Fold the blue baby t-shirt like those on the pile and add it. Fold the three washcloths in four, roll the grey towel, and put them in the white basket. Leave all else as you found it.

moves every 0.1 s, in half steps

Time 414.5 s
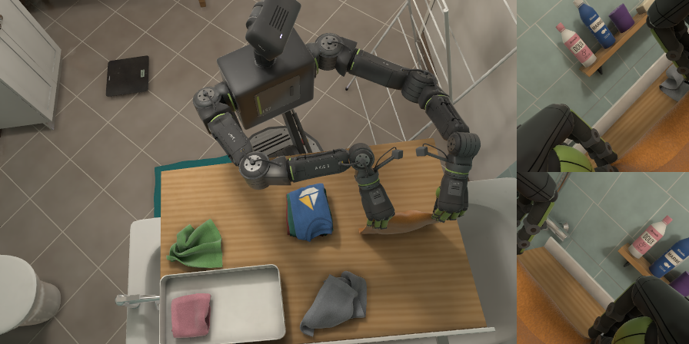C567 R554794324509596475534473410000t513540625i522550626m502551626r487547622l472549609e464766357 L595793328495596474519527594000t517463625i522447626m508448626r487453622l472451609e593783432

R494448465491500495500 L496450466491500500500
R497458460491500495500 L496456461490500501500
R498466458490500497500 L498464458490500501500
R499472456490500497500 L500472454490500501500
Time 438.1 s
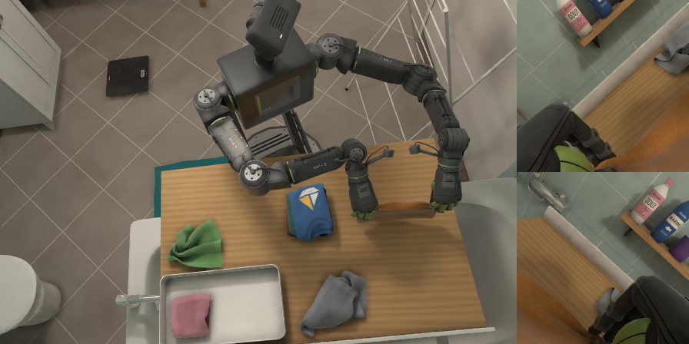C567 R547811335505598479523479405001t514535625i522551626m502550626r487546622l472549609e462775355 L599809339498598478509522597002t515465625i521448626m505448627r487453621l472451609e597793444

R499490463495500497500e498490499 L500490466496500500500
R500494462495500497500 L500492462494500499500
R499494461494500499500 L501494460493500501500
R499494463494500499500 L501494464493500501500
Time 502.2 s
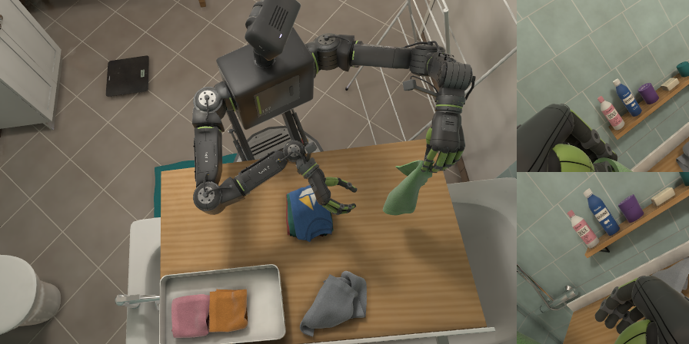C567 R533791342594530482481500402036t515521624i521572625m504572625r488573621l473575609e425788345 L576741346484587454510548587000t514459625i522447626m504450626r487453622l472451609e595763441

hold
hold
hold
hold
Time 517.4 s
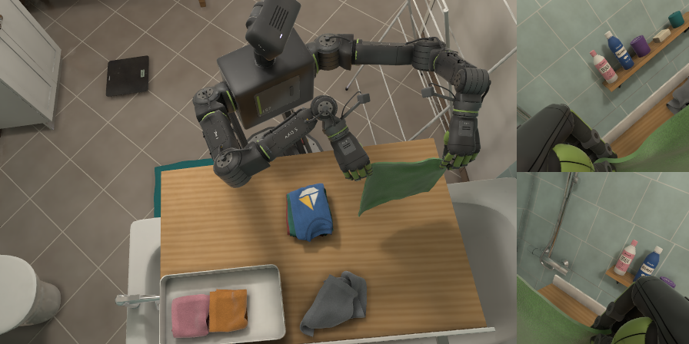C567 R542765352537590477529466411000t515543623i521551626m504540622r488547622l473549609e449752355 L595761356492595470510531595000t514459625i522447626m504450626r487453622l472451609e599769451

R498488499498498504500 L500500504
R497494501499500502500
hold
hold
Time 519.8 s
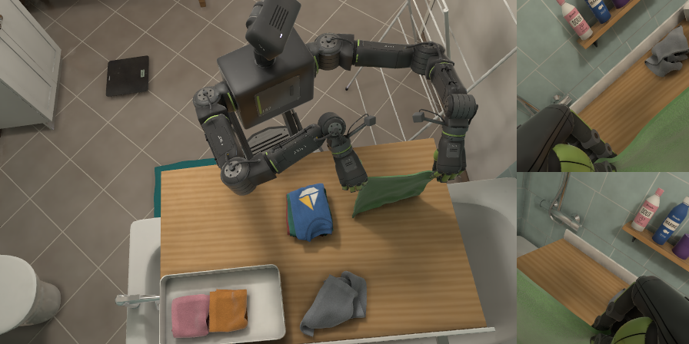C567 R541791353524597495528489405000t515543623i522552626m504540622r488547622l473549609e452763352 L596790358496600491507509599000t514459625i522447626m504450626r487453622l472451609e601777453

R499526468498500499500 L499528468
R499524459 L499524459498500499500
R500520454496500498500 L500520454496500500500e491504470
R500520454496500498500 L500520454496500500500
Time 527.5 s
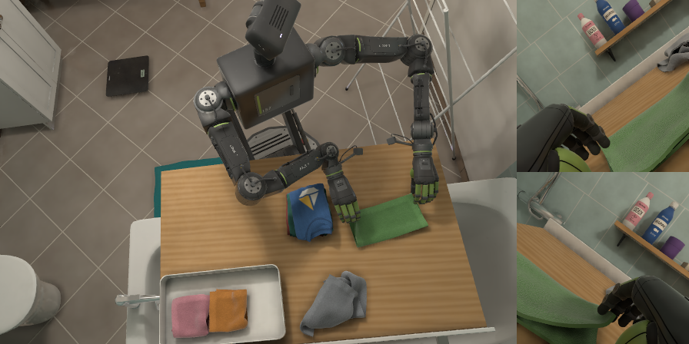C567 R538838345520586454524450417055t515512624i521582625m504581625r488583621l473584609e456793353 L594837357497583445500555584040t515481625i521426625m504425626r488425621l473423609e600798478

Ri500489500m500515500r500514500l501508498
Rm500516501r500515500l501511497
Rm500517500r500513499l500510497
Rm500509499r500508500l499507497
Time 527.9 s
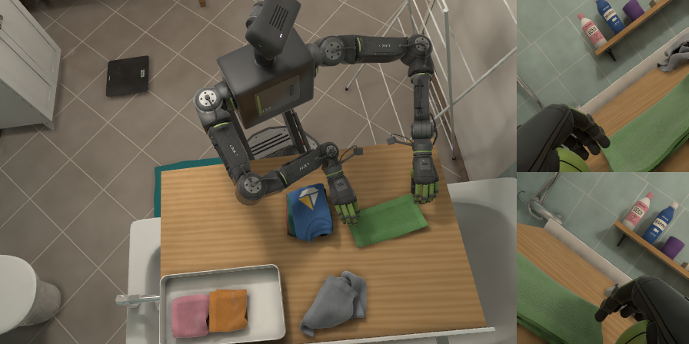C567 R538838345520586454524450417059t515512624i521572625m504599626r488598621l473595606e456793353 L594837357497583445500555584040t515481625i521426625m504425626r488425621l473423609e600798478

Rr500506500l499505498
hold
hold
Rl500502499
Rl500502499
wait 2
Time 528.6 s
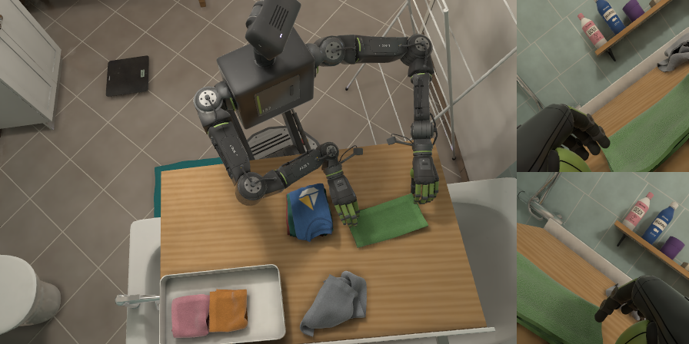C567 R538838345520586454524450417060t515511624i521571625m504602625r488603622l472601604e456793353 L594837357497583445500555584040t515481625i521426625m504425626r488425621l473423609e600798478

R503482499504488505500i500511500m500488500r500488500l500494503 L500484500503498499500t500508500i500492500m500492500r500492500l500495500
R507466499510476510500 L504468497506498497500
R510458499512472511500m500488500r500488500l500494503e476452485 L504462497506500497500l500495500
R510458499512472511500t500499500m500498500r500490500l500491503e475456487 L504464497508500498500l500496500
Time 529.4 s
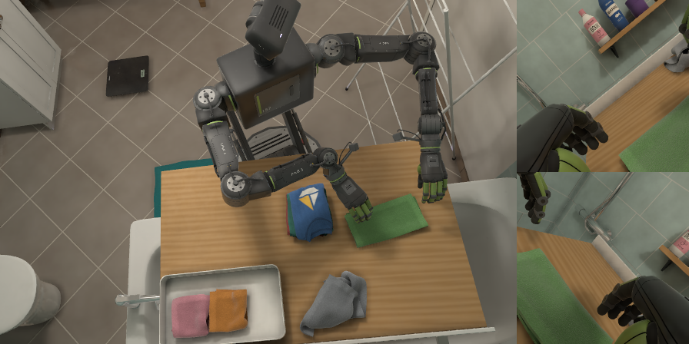C567 R544827345520595475561468428056t515512625i521582625m504586625r488583622l472586609e447779348 L598825356500588452500548588056t515489625i521418625m504417626r488418621l473415609e601792475

R514496494502470508500m500496500 L506478494
R516500495502470508500 L506478494503500499500
R517502493504470509500 L506480494503500499500
R517502493504472509500 L504478493503500499500
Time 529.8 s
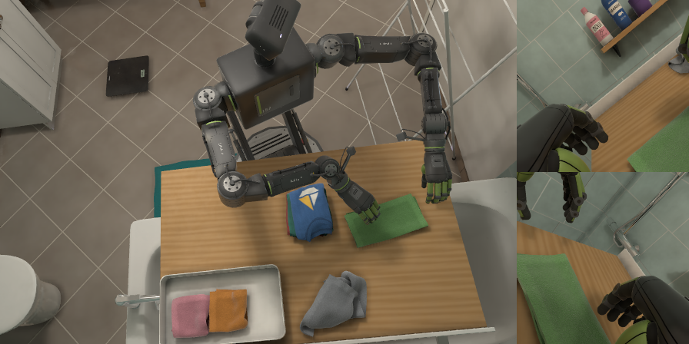C567 R548827344518597482578475443056t515512624i521582625m504582625r488583622l472585609e445778348 L599821354500589454500546589056t515489625i521418625m504417626r488418621l473415609e602792473

R517502493502472508500 L504478493
R517502493502470508500 L507478492502498501500
R517500493504470509500 L506480494503498499500
R517500493504470509500 L506480494503500499500
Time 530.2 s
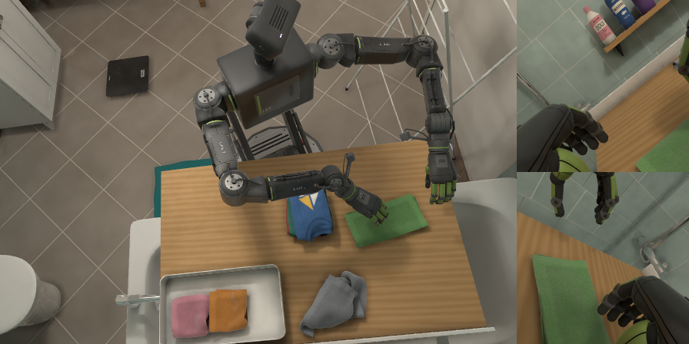C567 R552828342514598488591482462056t515511624i521582625m504582625r488583622l472585609e446776348 L601817353501590456499544590056t515489625i521418625m504417626r488418621l473415609e602791471

R516502495502470508500 L506478494503500499500
R518504496502470508500e525496509 L504478493503498499500
R519502494502470508500 L504480493
R517500493502470508500 L506480494502500501500
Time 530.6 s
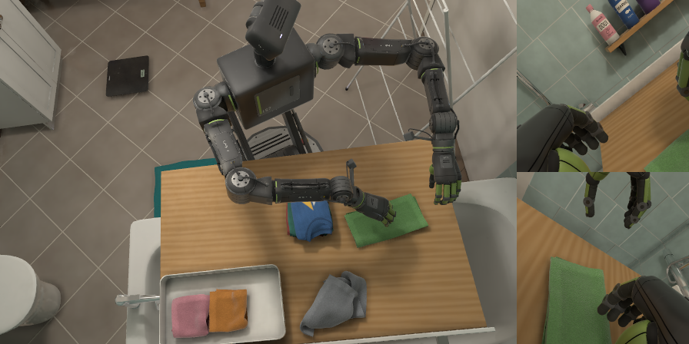C567 R556829341511599493597488480056t515511624i521582625m504582625r488583622l472585609e451776350 L603813351501590457498543590056t515489625i521418625m504417626r488418621l473415609e602790468

R516502495504472509500 L506478494502500501500
R518502496504470509500 L504478493503498499500
R519502494502470508500 L504478493503498499500
R517502493502470508500 L506480494503500499500
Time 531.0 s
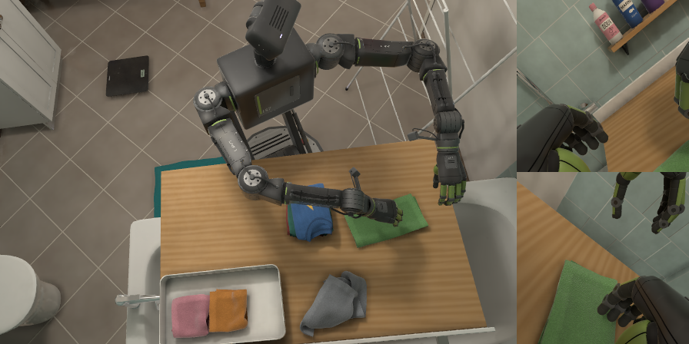C567 R561830339504600498600496505056t515511624i521582625m504582625r488583622l472585609e460781353 L605808349501591460497540591056t515489625i521418625m504417626r488418621l473415609e602789465

R516502495502470508500 L506478494503500499500
R515502497502472508500 L503480495
R507502499500482504500 L502486496
hold
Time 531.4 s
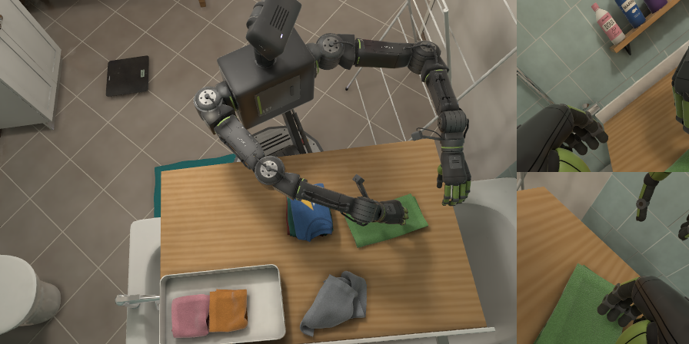C567 R564831339500600500598500522056t515511624i521582625m504582625r488583622l472585609e472783362 L606806348501592460498540592056t515489625i521418625m504417626r488418621l473415609e602788463

hold
hold
hold
R497498501500500500500
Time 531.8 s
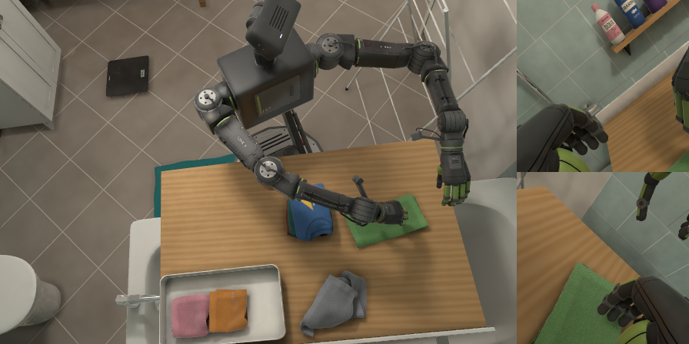C567 R564831339500600500598500521056t515511624i521582625m504582625r488583622l472585609e472783362 L606806348501592460498540592056t515489625i521418625m504417626r488418621l473415609e602788462

hold
L499498502
hold
hold
R498516504
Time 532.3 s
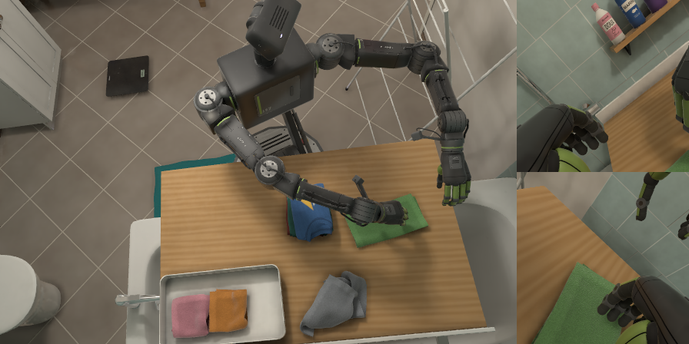C567 R564831339500600500598500521056t515511624i521582625m504582625r488583622l472585609e473783362 L606806348501592460498540592056t515489625i521418625m504417626r488418621l473415609e602788462

R500534504500498500500
R500540504
R500536504500498500500
R498526504
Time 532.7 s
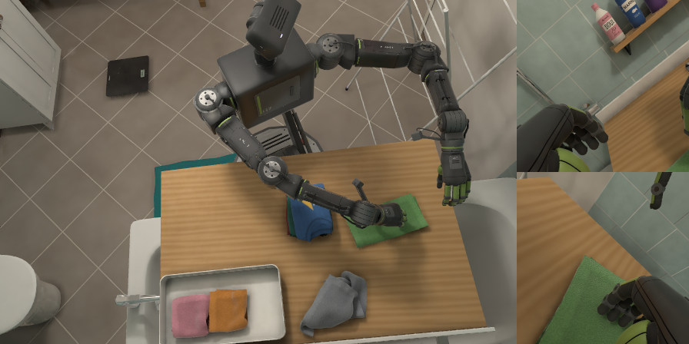C567 R565839339499600500597501523056t515511624i521582625m504582625r488583622l472585609e475787364 L606806348501592460498540592056t515489625i521418625m504417626r488418621l473415609e602788462

R495518504
R495512502
R495510502
R496504503
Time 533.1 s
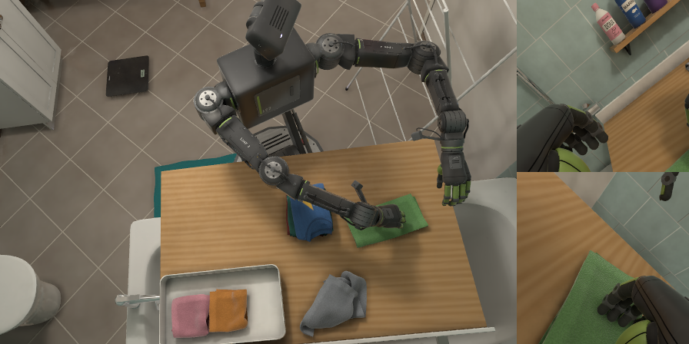C567 R565843339499600500597501523056t515512624i521582625m504582625r488583622l472585609e475789364 L606806348501592460498540592056t515489625i521418625m504417626r488418621l473415609e602788462

hold
R496500503 L497498501
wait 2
R496502503
R496504503
Ri500501500
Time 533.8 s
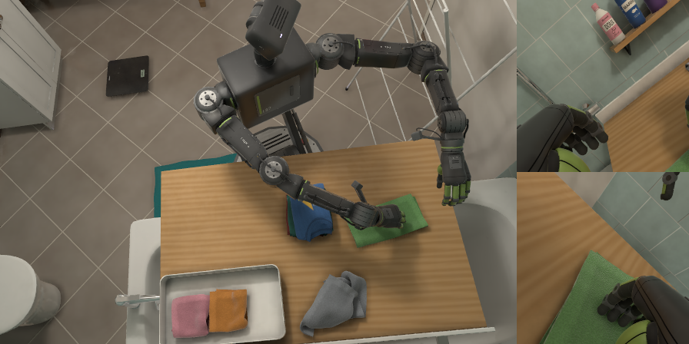C567 R565843339500600500597500523056t515511624i521582625m504582625r488583622l472585609e475790365 L606806348501592460498540592056t515489625i521418625m504417626r488418621l473415609e602788462

Rm500501501
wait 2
Rt500505500i500495500m500495500r500495500l500495500
hold
Rt500505500i500495500m500495500r500495500l500495500
R495504502500500500500t500505500i500495500m500495500r500495500l500495500
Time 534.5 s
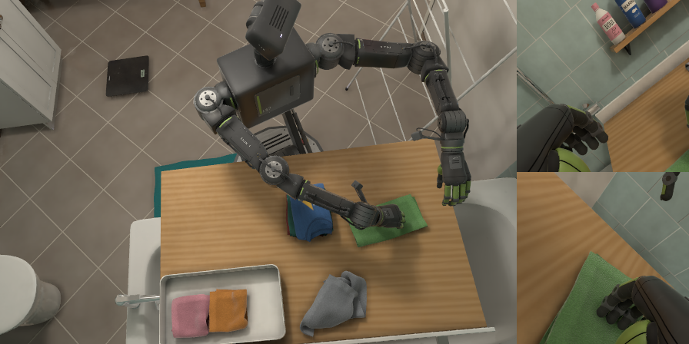C567 R565843339500600500597500523049t515514624i521578625m504578625r488578622l472580609e476790365 L606806348501592460498540592056t515489625i521418625m504417626r488418621l473415609e602788462

Ri500495500m500495500r500495500l500495500
Rt500504500i500495500m500495500r500495500l500495500
Rt500505500i500495500m500495500r500495500l500495500
Ri500495500m500495500r500495500l500495500
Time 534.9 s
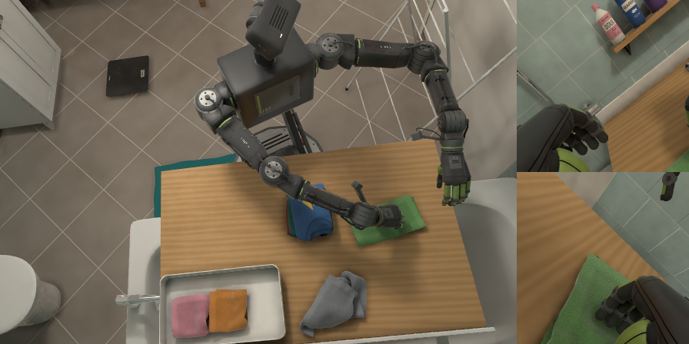C567 R565843339500600500597500523042t515517624i521573625m504573625r488572622l472573609e475790365 L606806348501592460498540592056t515489625i521418625m504417626r488418621l473415609e602788462

Rt500505500i500495500m500495500r500495500l500495500
Rt500505500i500495500m500495500r500495500l500495500
Rt500506500i500494500m500495500r500495500l500495500
Rt500506500i500494500m500495500r500495500l500495500
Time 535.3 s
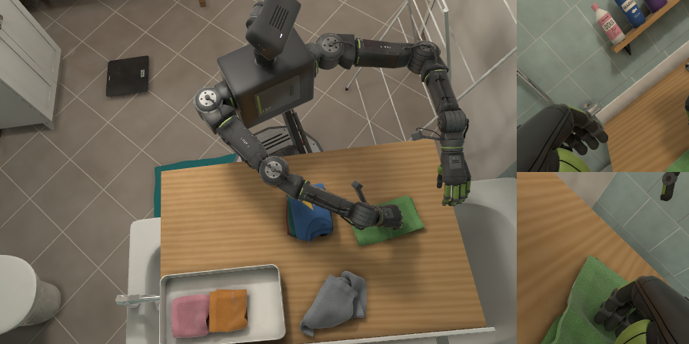C567 R565843339500600500597500523032t515520625i521568626m504568625r488565622l472567609e475790365 L606806348501592460498540592056t515489625i521418625m504417626r488418621l473415609e602788462

Rt500506500i500494500m500495500r500495500l500495500
Rt500507500i500494500m500495500r500495500l500495500
Rt500507500i500494500m500495500r500495500l500495500
Rt500508499i500493499m500495500r500495500l500495500
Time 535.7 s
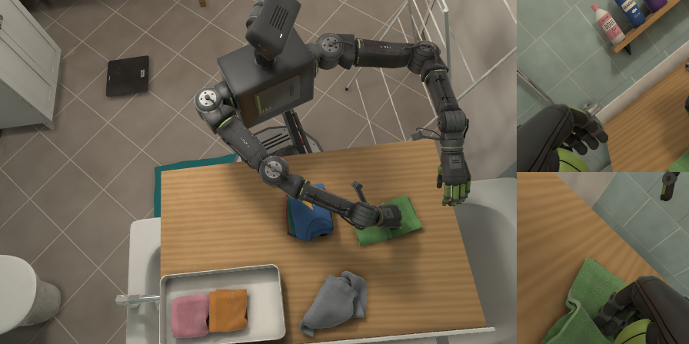C567 R565843339500600500597500523022t514525625i521562626m504562625r488559622l472561609e475790365 L606806348501592460498540592056t515489625i521418625m504417626r488418621l473415609e602788462

Rt501508499i500492499m500495500r500495500l500495500
Rt501509499i500493499m500495500r500495500l501495500
Rt501503500i500494500m500495500r500495500l501495500
Ri500493499m500494499r500494500l500495500
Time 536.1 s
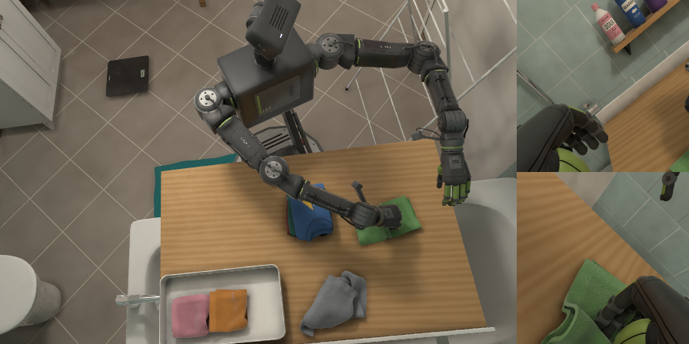C567 R565843339500600500597500523014t515528625i521557626m504558626r488553622l473554609e475790365 L606806348501592460498540592056t515489625i521418625m504417626r488418621l473415609e602788462

Ri500492499m500494499r500494500l500495500
Ri500492498m500494499l500496500
Rt500503499i499497499m500495500
Ri499499499m500495500
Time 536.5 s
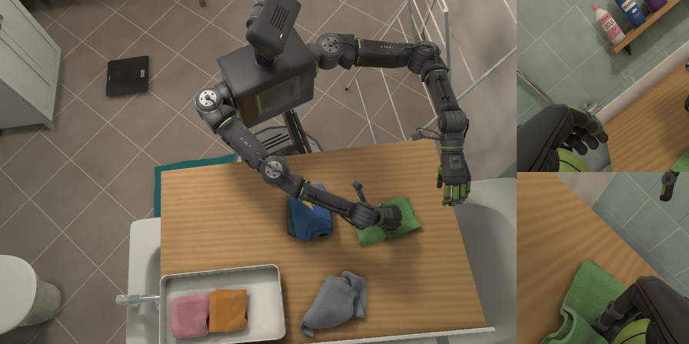C567 R565843339500600500597500523011t515527625i522552626m504553626r488548622l472549609e476790365 L606806348501592460498540592056t515489625i521418625m504417626r488418621l473415609e602788462

Rm500494499
Rt501514497i499494498m500497498
Rt503529491i499486495m501494496
Rt505541482i498479490m501491494
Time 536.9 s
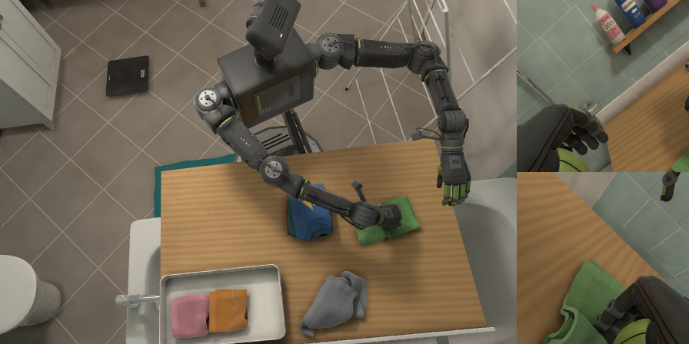C567 R565843339500600500597500523008t515529625i521552626m504552626r488547622l472549609e475790365 L606806348501592460498540592056t515489625i521418625m504417626r488418621l473415609e602788462

Rt505543480i498477489m501489494
R495504502
Ri497478489m501488494
Rt505541479i497476488m500487493
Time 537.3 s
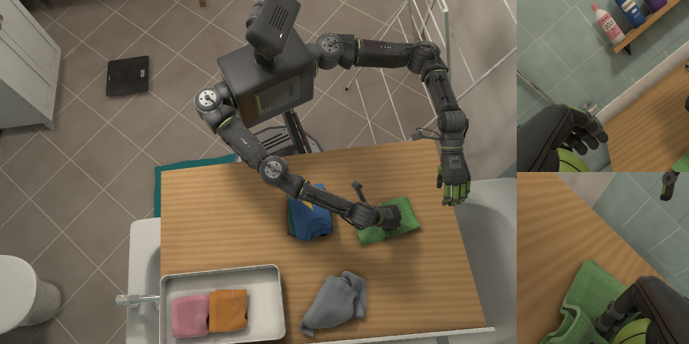C567 R565843339500600500597500523005t516532625i521551626m507552626r487548623l472549609e475790365 L606806348501592460498540592056t515489625i521418625m504417626r488418621l473415609e602788462

Rm499486493
hold
Rt505542479
hold
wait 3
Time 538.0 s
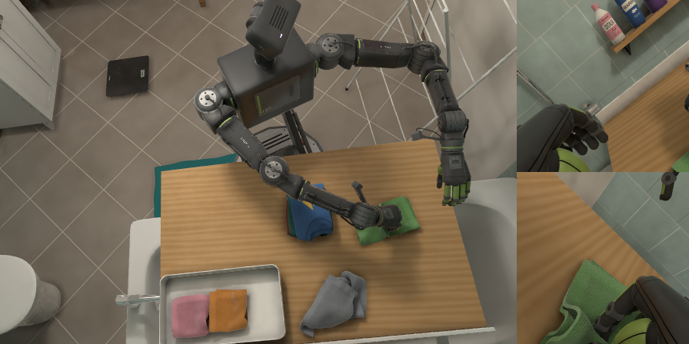C567 R565843339500600500597500523004t517532625i522550626m508551626r487549623l472549609e475790365 L606806348501592460498540592056t515489625i521418625m504417626r488418621l473415609e602788462

hold
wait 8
R494492503
R494482503
R496474503
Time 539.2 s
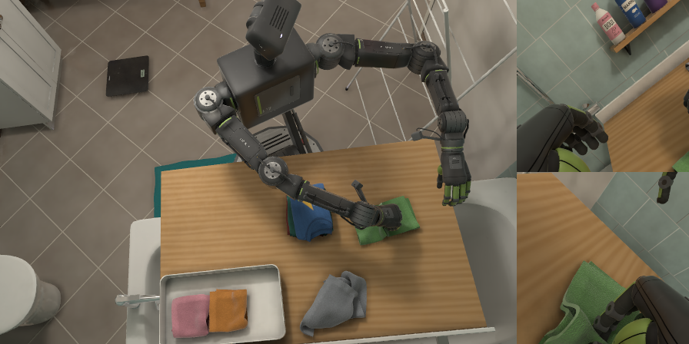C567 R565841339500600500597500523004t517532625i522550626m509551626r487549623l472549609e475789364 L606806348501592461498540592056t515489625i521418625m504417626r488418621l473415609e602788462

R496470503
R495468504
R495470502
R495470502
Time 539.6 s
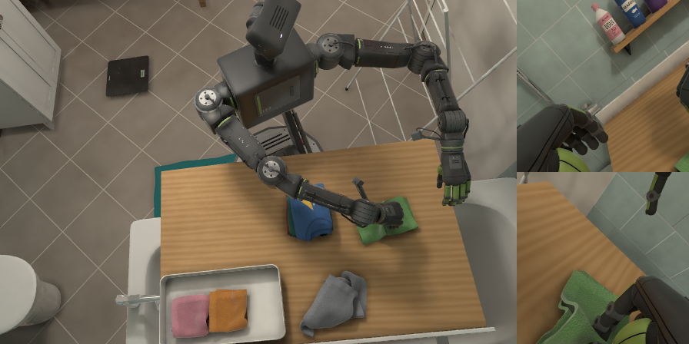C567 R565835339500600500597500523004t517532625i522550626m509552626r487549623l472549609e474786363 L606806348501592460498540592056t515489625i521418625m504417626r488418621l473415609e602788463

R496472503
R496482503
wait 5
R495498502
hold
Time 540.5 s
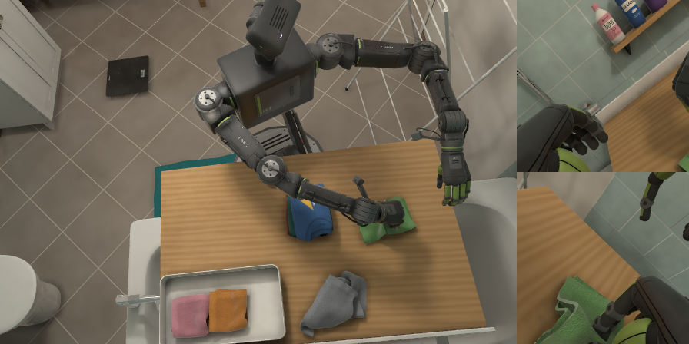C567 R565832339500600500597500523004t517532625i522550626m509552626r487549623l472549609e474784363 L606806348501592460498540592056t515489625i521418625m504417626r488418621l473415609e602788462

Re505492503
hold
R495496502
hold
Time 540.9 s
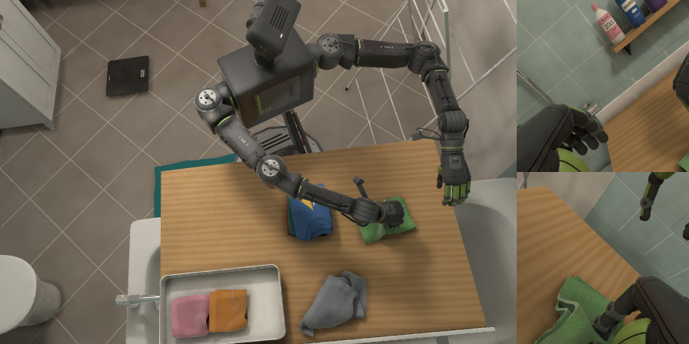C567 R565832339500600500597500523004t517532625i522550626m509552626r487549623l472549609e474783363 L606806348501592460498540592056t515489625i521418625m504417626r488418621l473415609e602788462

hold
R494476503
R492458502
R490450501500502500500
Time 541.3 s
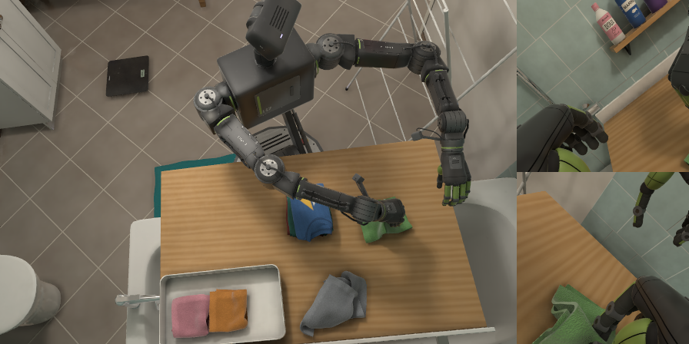C567 R564827339500600500597500523004t517532625i522550626m509552626r487549623l472549609e473781362 L606806348501592460498540592056t515489625i521418625m504417626r488418621l473415609e602788462

R489452503
R490452501500502500500
R490454501500502500500
R490456501500504500500
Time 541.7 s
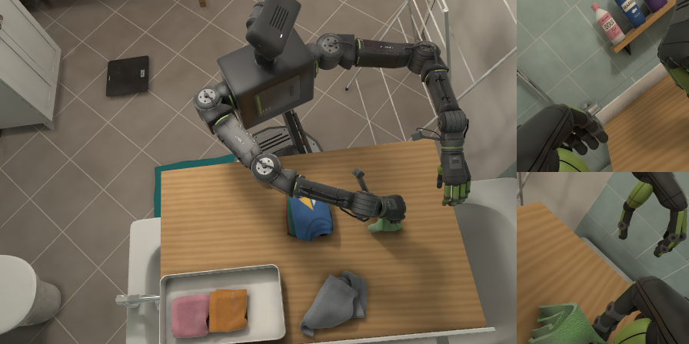C567 R563817339500600500598500521004t517532625i522550626m509552626r487549623l472549609e471776361 L606806348501592460498540592056t515489625i521418625m504417626r488418621l473415609e602788462

R487458502500506500500
R487458502500506500500
R488460501500508500500
R487460502500508500500
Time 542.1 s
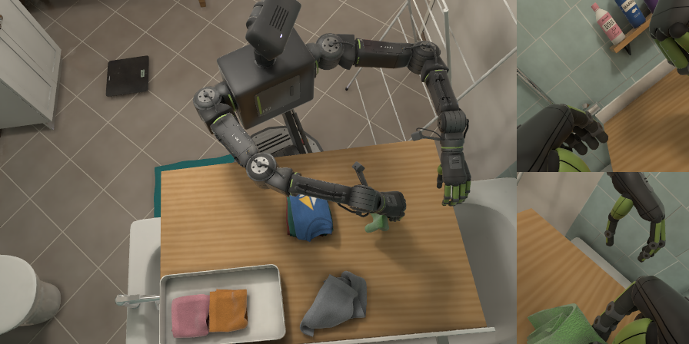C567 R561809339500600500599500516004t516532625i522550626m509552626r487549623l472549609e468772359 L606806348501592460498540592056t515489625i521418625m504417626r488418621l473415609e602788463

R482460499500508500500e482474495
R476460498500514500500
R471460498500520500500
R466460495500522500500
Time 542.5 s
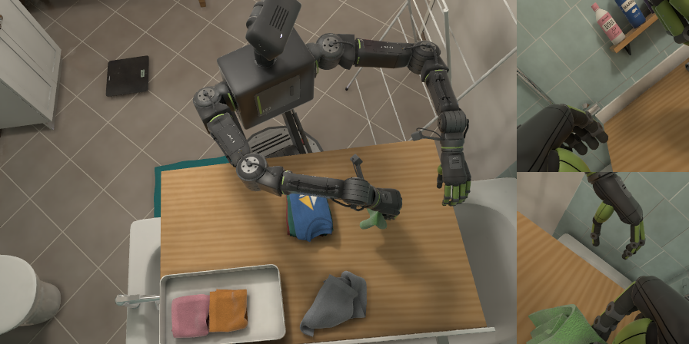C567 R556800338499600500600501504004t516532625i522550626m509552626r487549623l472549609e462766356 L606806348501592460498540592056t515489625i521418625m504417626r488418621l473415609e602788463

R464460494500524500500
R463464493500524500500
R459468492500524500500
R456476485500524500500
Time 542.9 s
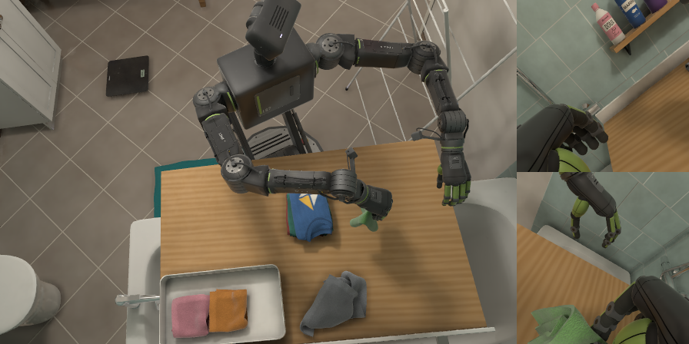C567 R548793336500600500599500485004t515532625i522550626m509552626r487550623l472549609e452760353 L606806348501592460498540592056t515489625i521418625m504417626r488418621l473415609e602788463

R454484480502524501500e461478493
R451490478502526501500
R448494474502526501500
R446496473501526503500
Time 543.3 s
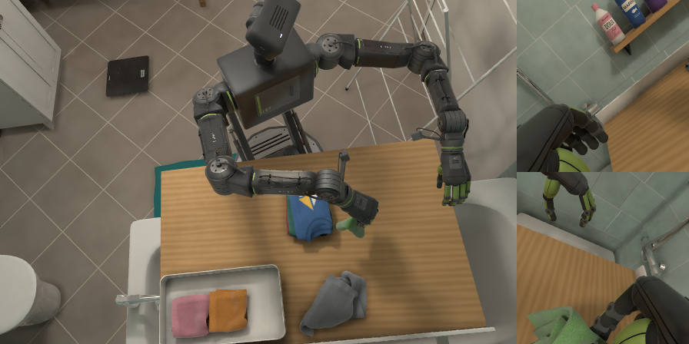C567 R538792330499600501594501466004t515532625i522550625m509552626r487550623l472549609e442756351 L606806348501592460498540592056t515489625i521418625m504417626r488418621l473415609e602788463

R448496474501526503500r501492496
R448496474500526500500
R448496474500526500500e460486499
R448496474501526503500
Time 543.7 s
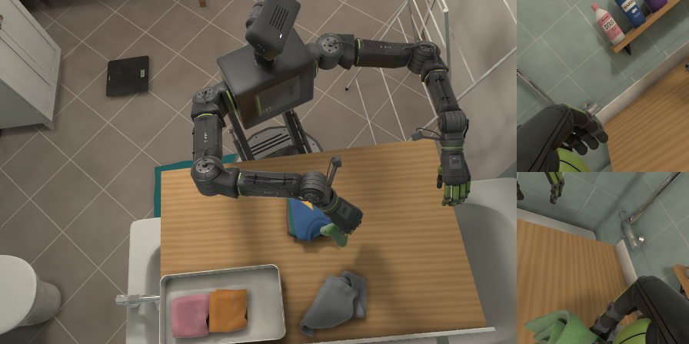C567 R526791324499600502585502448004t514532625i522550625m509552626r487547622l472549609e432754350 L606806348501592460498540592056t515489625i521418625m504417626r488418621l473415609e602788463

R448496474501526503500
R448496474502526501500
R446496473502526501500
R446496473501526503500
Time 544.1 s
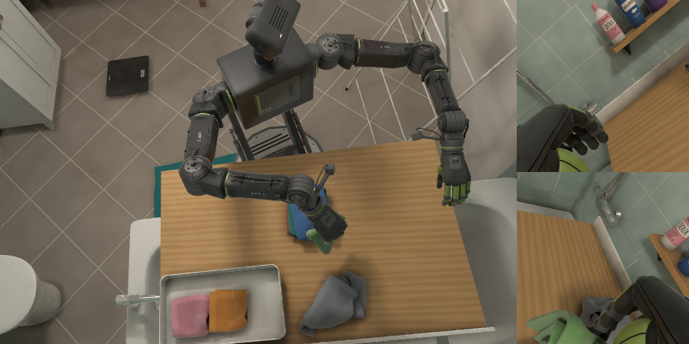C567 R515791318498600503573504432003t514532625i522549625m509552626r487547622l472549609e424752350 L606806348501592460498540592056t515489625i521418625m504417626r488418621l473415609e602788463

R449496472499526502500e472490505
R448496474500526500500e472490505
R448494474502526501500e473494504
R448496474502526501500e476496503
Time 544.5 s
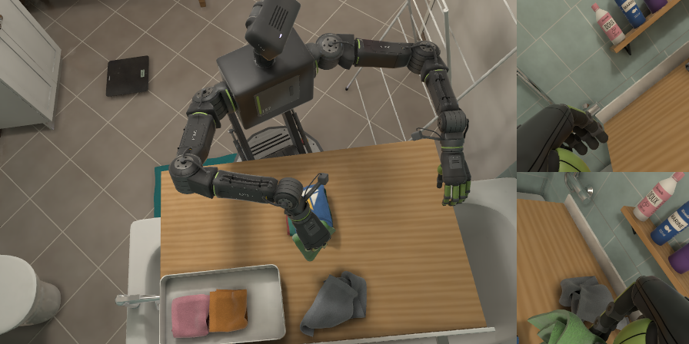C567 R504790312498600504558504419003t514532625i522549625m509552626r487547622l472549609e417750351 L606806348501592460498540592056t515489625i521418625m504417626r488418621l473415609e602788463

R446498473501526503500e478496504
R446498473501526503500e478500504
R446496473500526500500e477498506
R445498475502522501500
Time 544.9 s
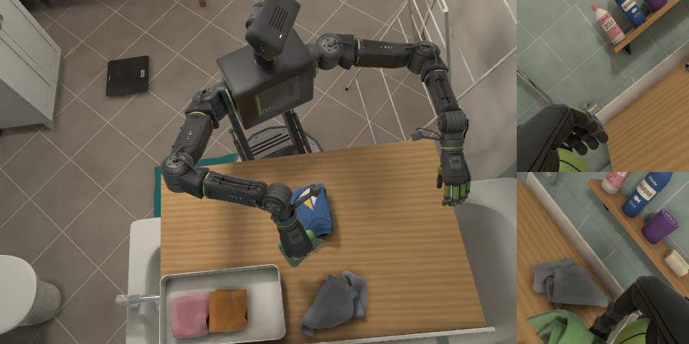C567 R493790306498600505542505409003t514532625i522549625m509552626r487547622l472549609e412750352 L606806348501592461498540592056t515489625i521418625m504417626r488418621l473415609e602788463

R443498476504520502500
R443498476504518502500
R440500477504518502500
R440502477502520501500
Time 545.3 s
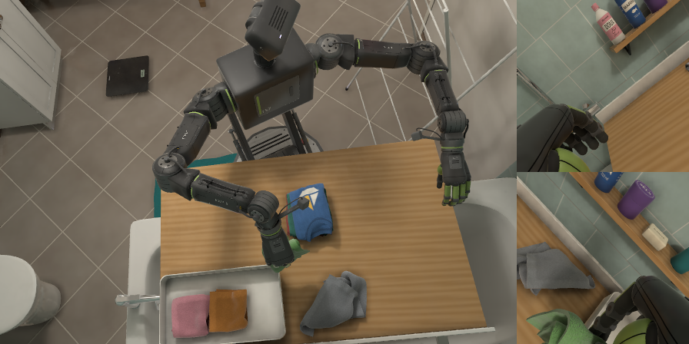C567 R481791300498600508528508404003t514532625i522549625m509552626r487547622l472549609e406751353 L606806348501592460498540592056t515489625i521418625m504417626r488418621l473415609e602788463

R440502477502520501500e474500506
R442500478504518500500
R442500478504518500500
R442502478504518502500
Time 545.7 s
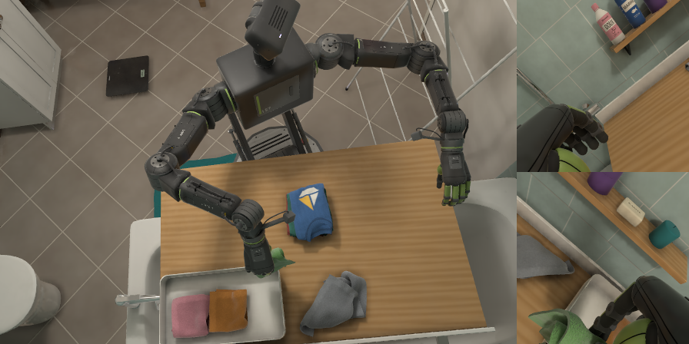C567 R468791295499599511515511402003t513532625i522549625m509552626r487547622l472549609e400752354 L606806348501592460498540592056t515489625i521418625m504417626r488418621l473415609e602788463

R445502479504518502500
R465500488
R488498498
hold
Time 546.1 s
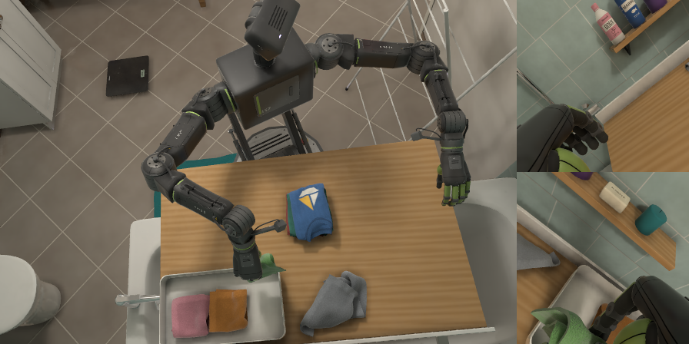C567 R462792293499599512509512401003t513532625i522549625m509552626r487547622l472549609e397753354 L606806348501592461498539592056t515489625i521418625m504417626r488418621l473415609e602788463

hold
hold
hold
R501498503
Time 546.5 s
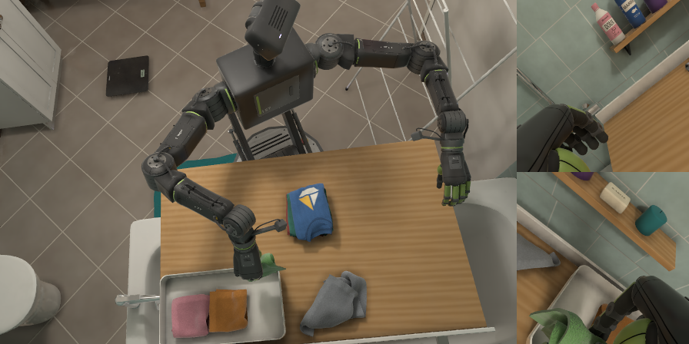C567 R462791293499599512509512401003t513532625i522549625m509552626r487547622l472549609e397753354 L606806348501592460498540592056t515489625i521418625m504417626r488418621l473415609e602788463

R502498501
hold
hold
hold
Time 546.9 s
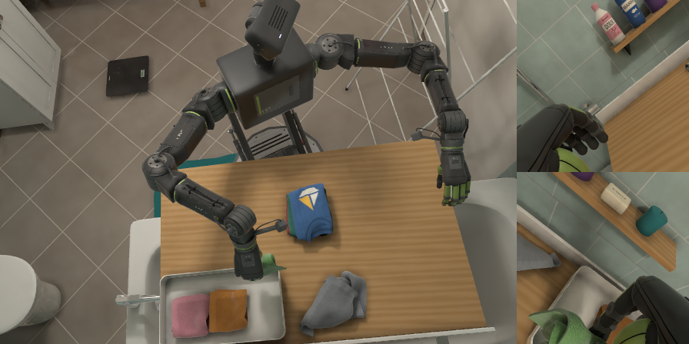C567 R463791293499599512509512401003t513532625i522549625m509552626r487547622l472549609e397753354 L606806348501592460498540592056t515489625i521418625m504417626r488418621l473415609e602788463

hold
hold
hold
hold
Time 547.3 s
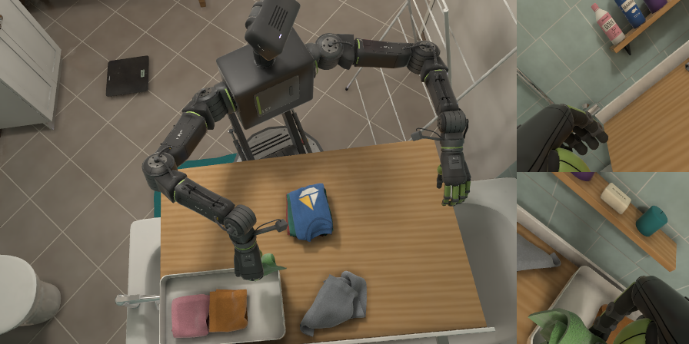C567 R463792293499599512509512401003t513532625i522549625m509552626r487547622l472549609e397753354 L606806348501592460498540592056t515489625i521418625m504417626r488418621l473415609e602788463

hold
hold
hold
hold
